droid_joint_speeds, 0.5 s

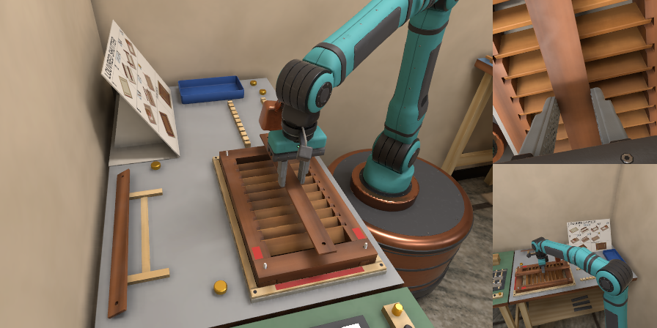R joints -37 7 99 0 74 122, 591 394 95, 1 0 -100, 100 9 1, 35. Camera 793 966 607, -13 -77 -62, -99 16 2

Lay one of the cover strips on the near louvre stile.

[-0.14, -0.20, 0.29, 0.00, -0.08, 0.14, 0.77]
